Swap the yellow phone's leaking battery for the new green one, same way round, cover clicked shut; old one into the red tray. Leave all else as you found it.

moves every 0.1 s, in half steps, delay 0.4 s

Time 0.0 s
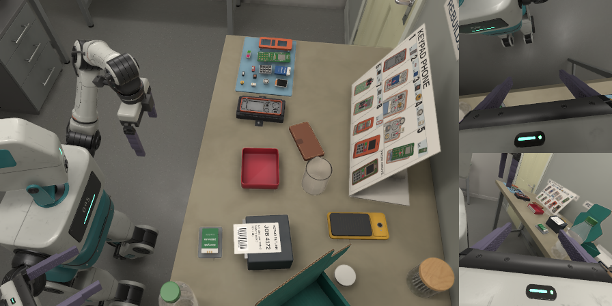C558 R411723307576524561565469431128e359773230 L437724402500600500514500599128e395692454

hold
R500496500 L500496500
R500486500e500486500 L500486500e500486500
R500474500e503474501 L500474500e500472500
R500462500e500462500 L500462500e500462500
R500454500e492452498 L500452500e501458497
R500450500e492448498 L500450500e500456496
R500454500e497454499 L500456500e501458497
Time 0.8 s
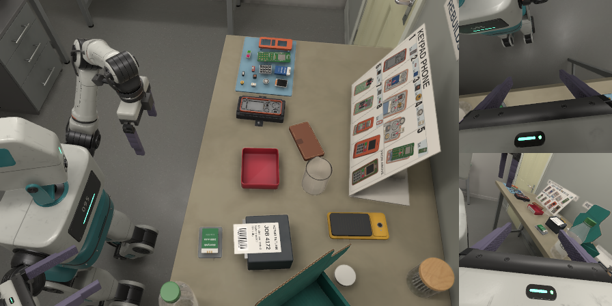C558 R411721307576523561565469431128e359771230 L437721402500600500514500599128e395691453

R500460500e503460501 L500460500e501460502
R500458500e500458500 L500458500e497458499
R500460500e503462501 L500462500e501460502
R500460500e500460500 L500460500e500460500
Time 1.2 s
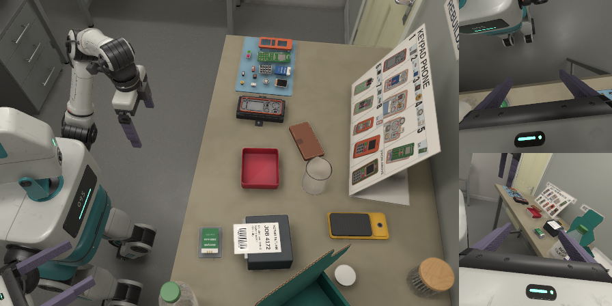C558 R411710307576524561565469431128e358761229 L437711402500600500514500599128e395682453

R500460500e500460500 L500460500e500460500
R500460500e500460500 L500460500e500460500
R500460500e503462501 L500462500e501460502
R500460500e503460501 L500460500e501460502
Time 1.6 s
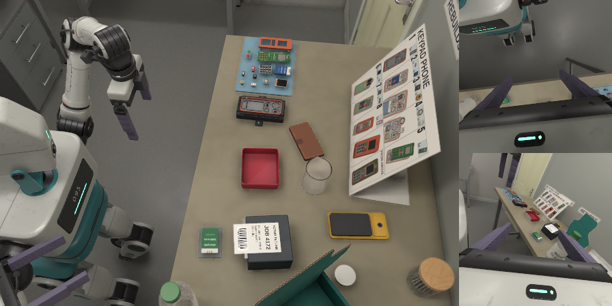C558 R411702307576524561565469431128e358752229 L437703402500600500514500599128e395673453

R500462500e503462501 L500462500e501460502
R500470500e508472502 L500470500e499462506
R500482500e511484503 L500482500e499472506
hold
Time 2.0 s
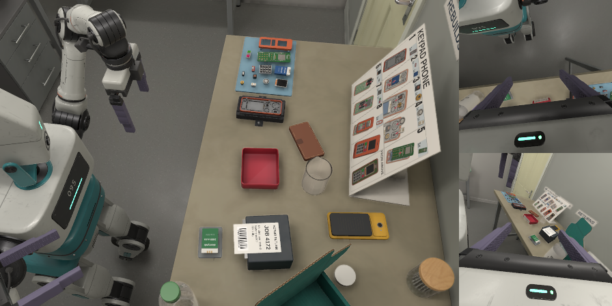C558 R411692307576524561565469431128e358743229 L437693402500600500514500599128e395664453

hold
hold
hold
hold
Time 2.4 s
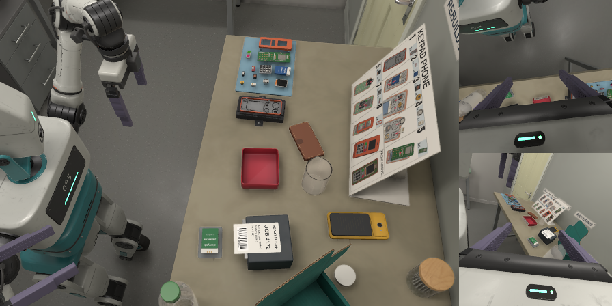C558 R411687307576523561565469431128e359737230 L437688402500600500514500599128e395656454

R509502504504498502500 L515510493500498500500e516506499
R521506508509498506500 L531522485498496501500e534512498
R536510513515496509500 L551538475498494501500
R547510515520494513500 L564548467496492500500
R556510517522494517500 L574554460496490500500
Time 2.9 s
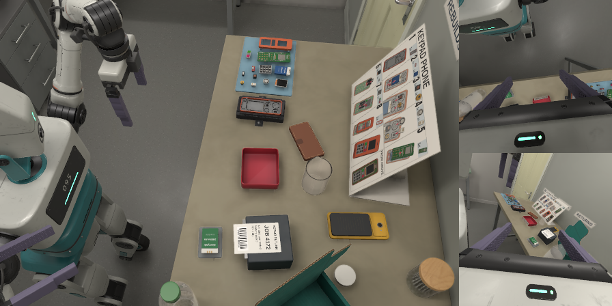C558 R411687307576524561565469431128e359737230 L437688402500600500514500599128e395656454

R559506519522492519500 L580556459496488500500e549514465
R562504520521490522500 L582558458496486500500e550514459
R559502519518492522460 L579554457494486502500e550518459
R550498516512494519460e481440493 L566542466494488502500e540518465
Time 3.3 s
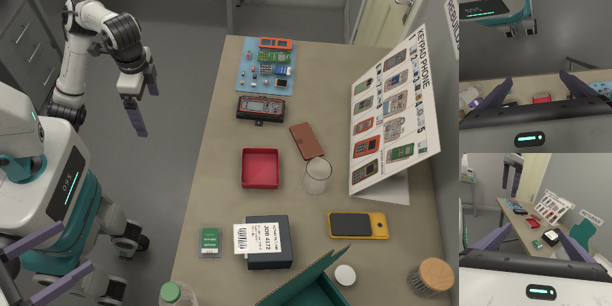C558 R418689309572522566569481430128e361740230 L447695397499600498510502599128e403659451

R537496510510498515460e515466498 L548530475496488500500
R530494510509498514500e549496502 L540522477497488499500
R531496511506496513460e566500508 L542522476496490500460
R541496517503496519480e590496514 L556528469492484503460
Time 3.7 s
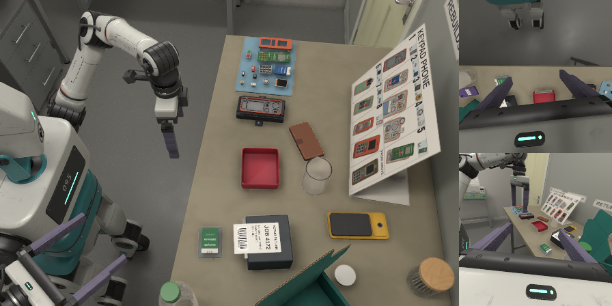C558 R432690314564523573575504434128e357733229 L464708388498600495500505600128e415662442

R551498529503496527500 L571534460490474504460
R557500538499498532500 L568528457490468506460
R555504539493502530500 L553516464488466507460
R546508542489506528500 L535502473488464507460
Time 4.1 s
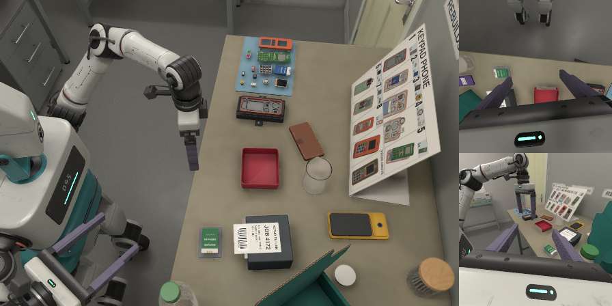C558 R439690316559526577576516437084e365729229 L474714382497600492491508599128e421666436

R542512544485508526500 L522494479489464509460
R540518541481512522500 L510490482489466509464
R540524537481516519500 L501490487490468511500
R536528531479518516500 L493486493489466512500
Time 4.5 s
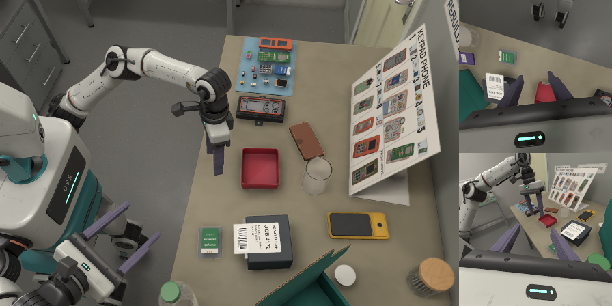C558 R451690323550539577571532437082e389723237 L488720374495598483469515594055e431675424

R534532528477520512500 L489486493490466514500
R535532525476522508500 L485490495490468514500
R536532520479522504500 L482496495491468515500
R538532516479524501500 L481500496491468515500
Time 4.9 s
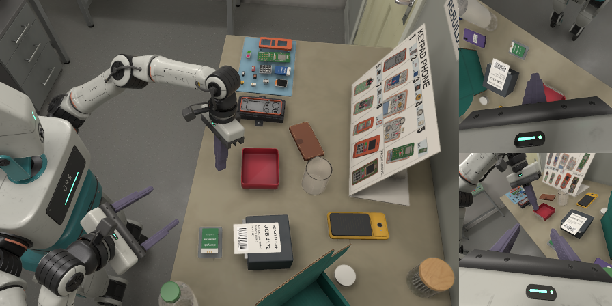C558 R461694333547558567559535427082e403713247 L491718370493596474444518581000e433678421

R539532513479524501500 L479504497489468516500
R539528513478524499500 L480510498490468518500
R538526512479524497500 L481516496490468518500
R535522506482522495500 L482524495492472517500e498508546
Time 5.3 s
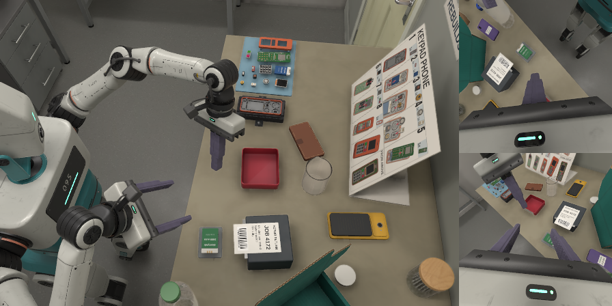C558 R468701338552571547544525414082e410704257 L488716369491593465423516562000e432676428

R531516504485520495500 L483528496493474519500e503518543
R524510504490516495500 L491524496495480515500e503516531
R517508504492510495500 L493518497496488509500
R507504500 L496510498498494504500
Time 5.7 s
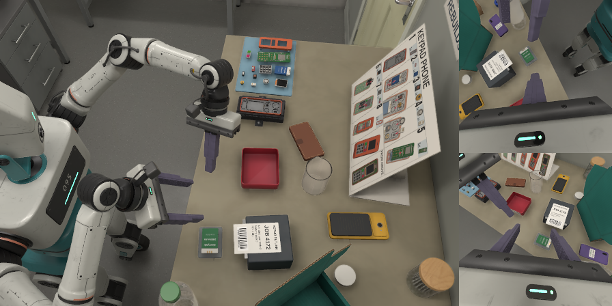C558 R477708341559577525527510404082e415698266 L484718368489589455409509540000e429675438

hold
R500500500500500500500
hold
R500500500
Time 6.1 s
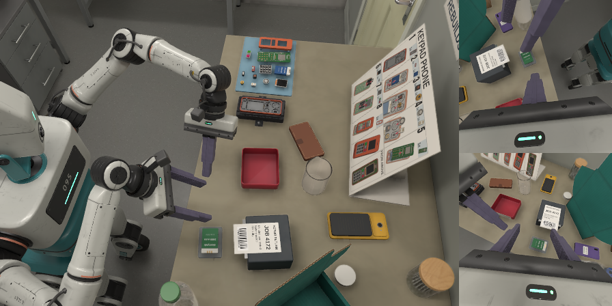C558 R482710342563577511516501401082e417695273 L481723367487586450404501526000e430678445

Re488482496
R500500500e473460491
Re466450491
Re462448493
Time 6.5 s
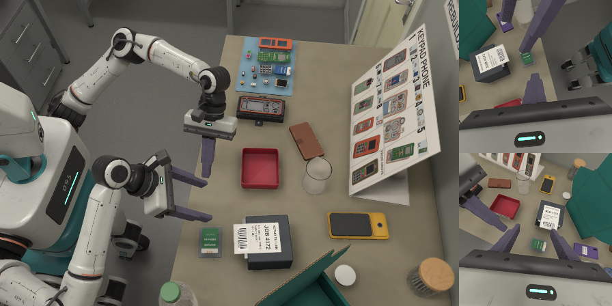C558 R483711342564577510515500401082e417694273 L481724367487585449403500525000e430678446

Re463448497
Re463450502
Re461452506
Re460452511
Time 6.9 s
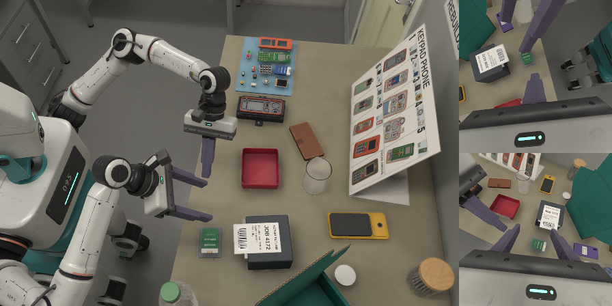C558 R483711342564576510515500401082e412687272 L481724367487585449403500525000e430678446

Re462454515
Re474468512
hold
hold
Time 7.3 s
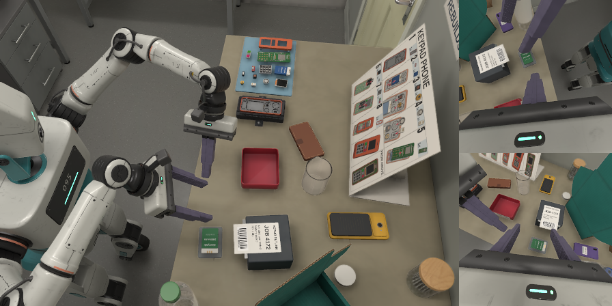C558 R483711342564576510515500401082e404676272 L481724367487585449403500525000e430678446

hold
hold
hold
B500500506
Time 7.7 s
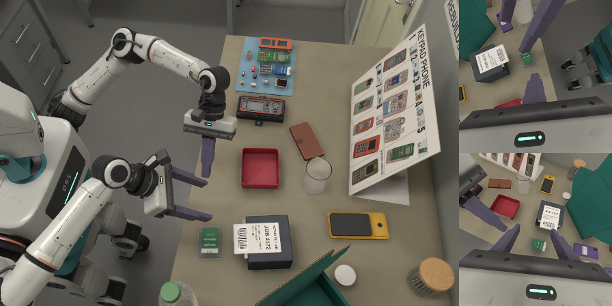C558 R483711342564576510515500401082e398670274 L481724367487585449403500525000e430678446

B500500518
B501500531
B501500543
R502500503 L499500503 B501500554
L499500503 B502500563
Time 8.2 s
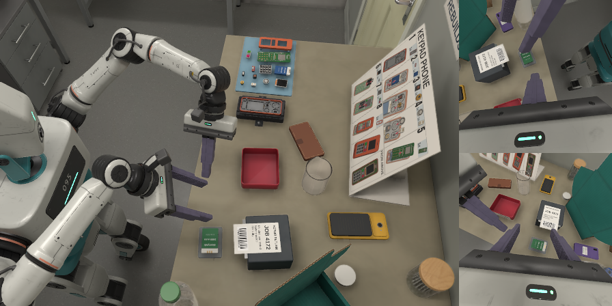C558 R483711342564577510515500401082e399670274 L481724367487585449403500525000e429678446

R499500503 L499500503500498500500 B502500569
L501500502 B502500573
R498500501 B501500574
B501500572
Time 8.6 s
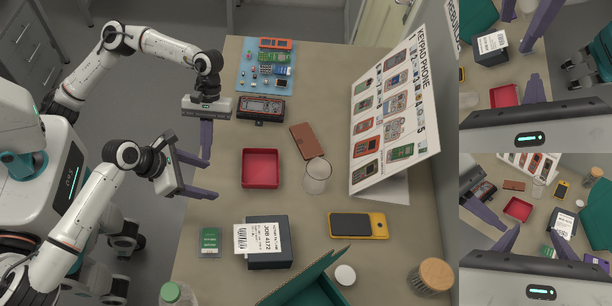C558 R486711360562577518528500404082e411670281 L480724384494585448401500512000e419678456

B502500568
B502500562
B501500554
R501500497 B501500543
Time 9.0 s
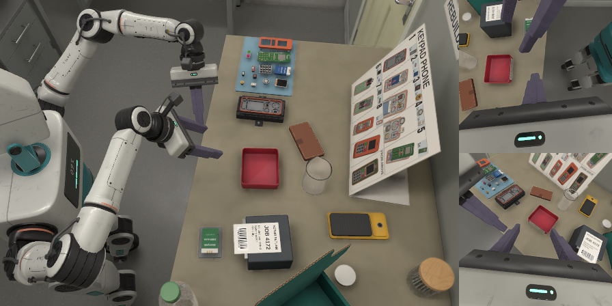C558 R485711390556577531548500412082e429670297 L474724413506585448401500489000e399678469

B501500531
L502500496 B500500517
R502500496 B502500505
L501500497500502500500 B511500500
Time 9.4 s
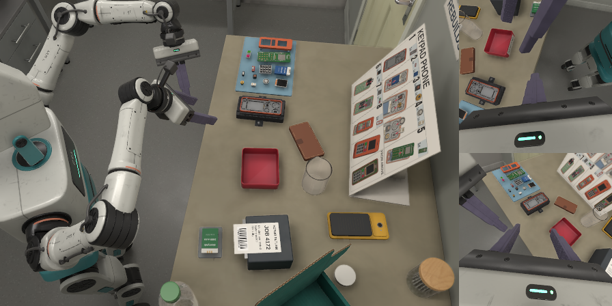C558 R478711416549577541564500423082e442670313 L464724436516585450405500470000e379678476

B525500500
B538500500
B549500500
L503502501 B556500501
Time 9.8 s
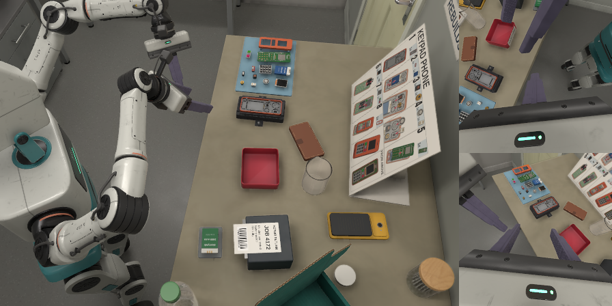C558 R475711423547577544569500428082e445670319 L460724443519585451407500464000e373678478

B559501501
B558501501
B553500501
B545499501
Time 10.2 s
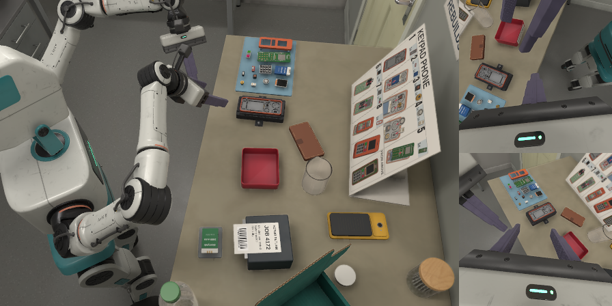C558 R486711428547576544569500427082e459670325 L471724448519585451406500465000e387678485

B534500500
B520500500
B506500498
B500500490
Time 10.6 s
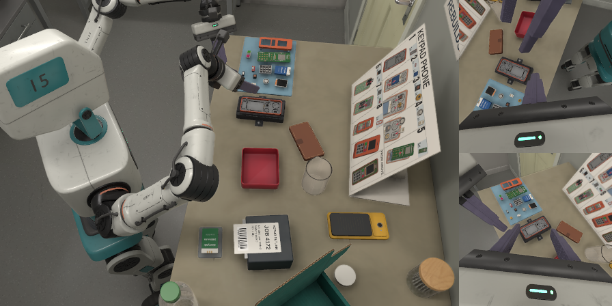C558 R512711442546577544569500428082e482670337 L496724461519585451406500465000e409678496

B500500476
R503500498 L503500498 B502500461
L506504498 B504500448
B505500439
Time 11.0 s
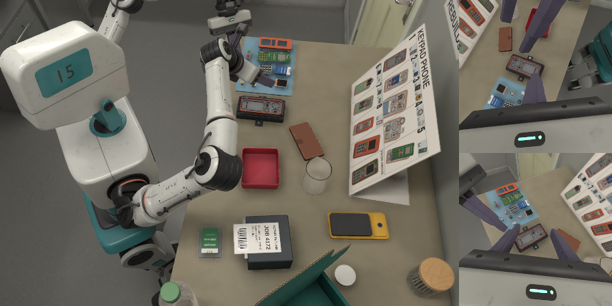C558 R522711446546577544569500428082e491670341 L506724466518585450406500465000e419678500

R501500497 B506500433
R501500497500502500500 B506500429
L502500499 B505500429
B504499434
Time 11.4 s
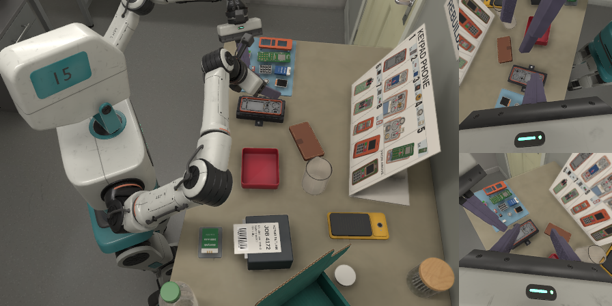C558 R527711432551577539561500420082e486670331 L513724453513585449403500475000e431678498

B504499442
B504500452
R499500503 B503500464
R499500506 L500500504 B501500478
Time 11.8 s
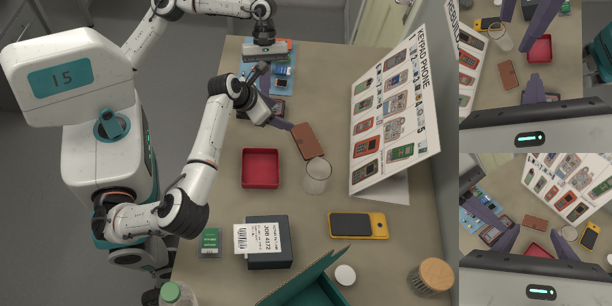C558 R535711408558576529544500410082e473670315 L525724431503585447400500494000e455678489

hold
R499498503500498500500 L498498504
hold
hold
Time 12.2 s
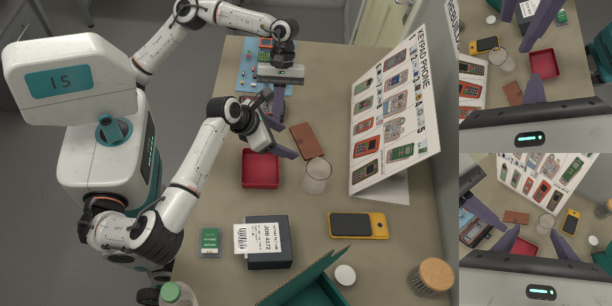C558 R537711385562576519528500404082e462670305 L532724409494585448401500511000e471678479

hold
hold
hold
R514502491500502500500
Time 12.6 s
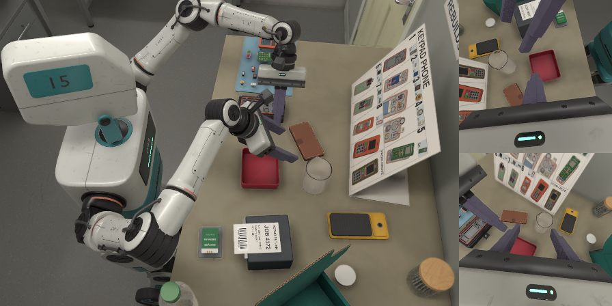C558 R537711382562576518527500404082e461670304 L532724407493585448401500513000e472678479

R531504478499504503497
R550510464499506506500
R564518452499510506500
R573530447499512506500
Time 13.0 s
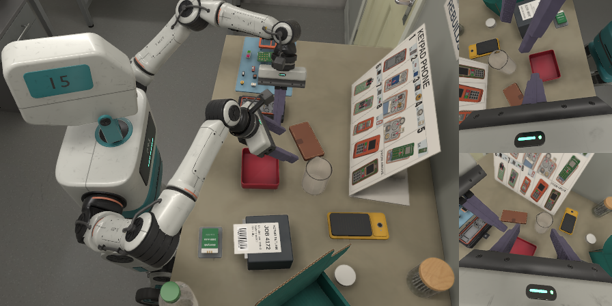C558 R537711382562576518527500404082e461670304 L532724407493585448401500513000e472678479

R576538445497514507500
R578542444497516507500
R578542444498516508500
R575544443500516507500
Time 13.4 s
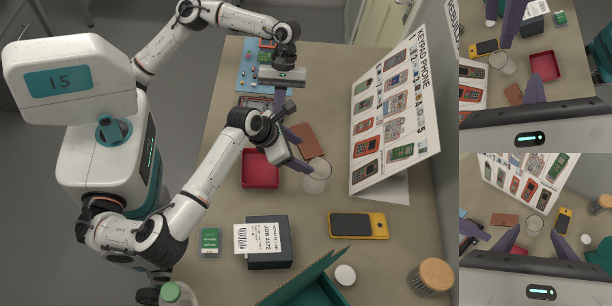C558 R547713375560579514522501402082e465673304 L532724407493585448401500513000e472678479

R574544444499514506500
R572548442499514506500
R568554447499512506500
R561556454500510504500
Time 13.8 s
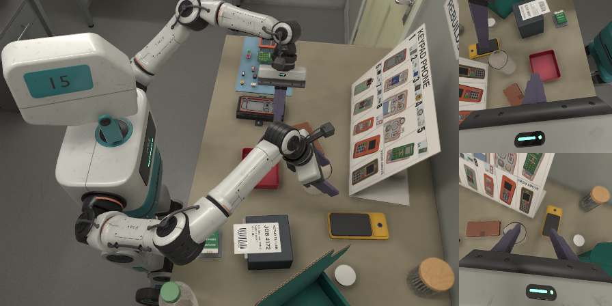C558 R564722362556583506511500401079e472680308 L532724407493585448401500513000e472678479

R552552462499508503500
R538540474498506501500
R524526485
R512514493
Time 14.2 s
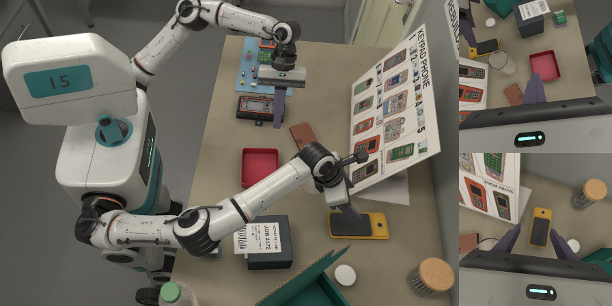C558 R580733350551586501501500400079e480690315 L532724407493585448401500513000e472678479

R503510498
R500506500
hold
hold
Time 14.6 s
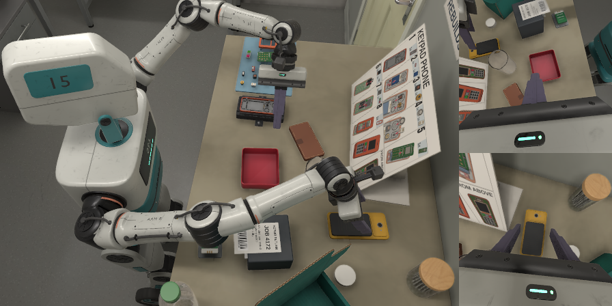C558 R589743343549587498496500400079e485698322 L532724407493585448401500513000e472678479

R500500500
hold
hold
R502514503501500502494
R500528504
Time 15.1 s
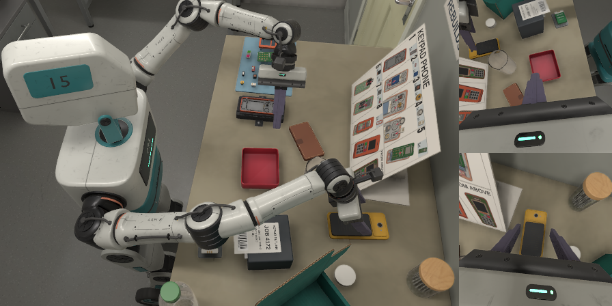C558 R589744343550587498496500400079e485698321 L532724407493585448401500513000e472678479

R499544503500500500500
R498552497
R498546497
R498534501
R498526501
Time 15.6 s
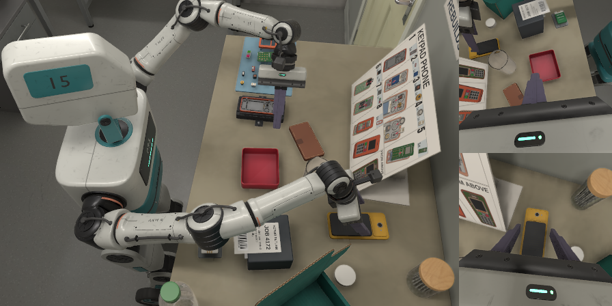C558 R589748344549587498496500400079e486699321 L532724407493585448401500513000e472678479

R500522500
R502512499
hold
hold
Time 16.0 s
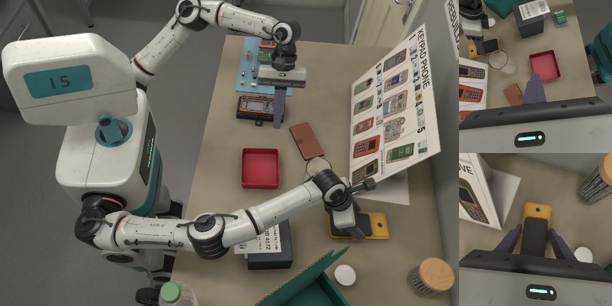C558 R589757344549587498496500400073e486702317 L532724407493585448401500513000e472678479

R500504500
R500502500500500500460
R500500500500500500460
R500500500500500500460
hold
R500500500500500500490
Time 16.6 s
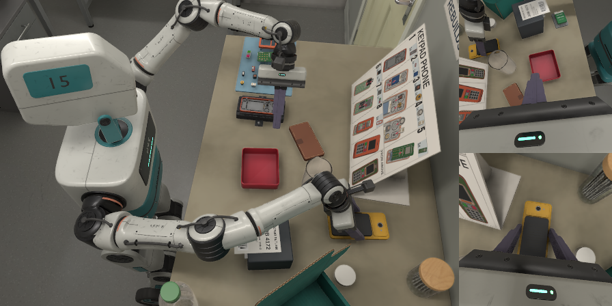C558 R589759344550587498496500400073e486703316 L532724407493585448401500513000e472678479

R500500500500500500490
R500500500500500500490
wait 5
R500498500
R500494500
R500488500
R500482500
R500482500
R500486500
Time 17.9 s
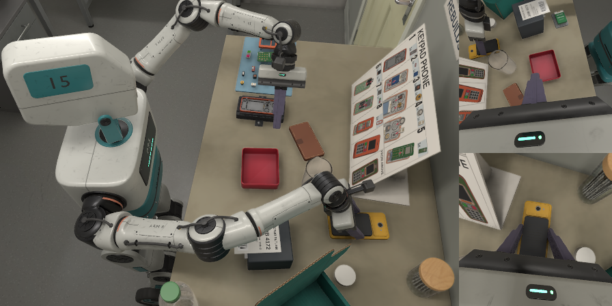C558 R589759344550587498496500400066e486703316 L532724407493585448401500513000e472678479

R500490500
hold
R500496500
hold
